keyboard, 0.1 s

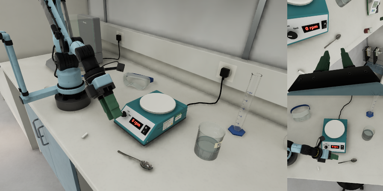R -81 360 487, 45 78 -43, 45 -62 -65, 37. Camera 499, 2 51 86, 100 -3 0

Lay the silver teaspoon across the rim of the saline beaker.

> d2 f9 s5 i6 e7 l5
